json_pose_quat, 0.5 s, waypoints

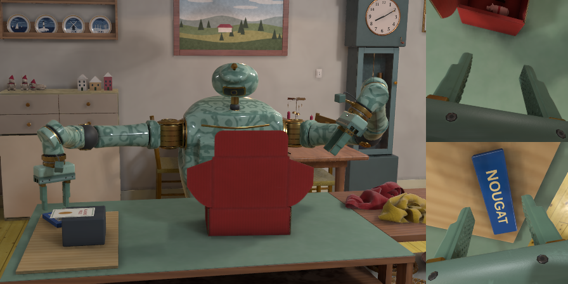R 488 -600 66, 0 -1 -100, 49 -87 1, 56. L 585 222 233, -3 -59 -81, -100 8 -2, 56. Base. Camera 2117 -384 545, -97 16 -18, 16 99 1
{"right": {"position": [0.488, -0.600, 0.066], "rotation": [0.005, 0.967, 0.255, -0.002], "gripper": 0.056}, "left": {"position": [0.585, 0.222, 0.233], "rotation": [0.224, 0.643, -0.700, 0.217], "gripper": 0.056}, "base": [0.000, 0.000, 0.000]}

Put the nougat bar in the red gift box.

{"right": {"position": [0.490, -0.600, 0.022], "rotation": [0.004, 0.969, 0.247, -0.002]}}
